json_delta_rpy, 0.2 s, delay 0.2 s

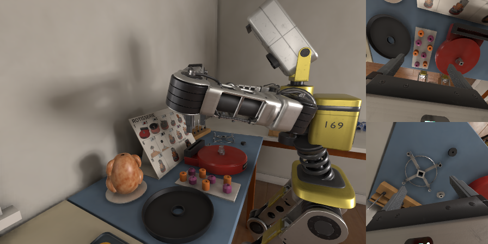R 400 -379 162, 0 0 -100, -77 64 0, 110. L 371 160 248, 0 0 -100, 0 -100 0, 110. Base. Camera 63 768 435, 51 -83 -24, -86 -51 -3

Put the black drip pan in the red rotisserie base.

{"right": {"position": {"x": 7.5, "y": -2.7, "z": -22.7}, "rotation": {"roll": 0.0, "pitch": 0.0, "yaw": -7.0}, "grip": 0.64}, "left": {"position": {"x": -3.6, "y": 22.6, "z": -21.9}, "rotation": {"roll": 0.0, "pitch": 0.0, "yaw": 5.5}, "grip": 0.64}}
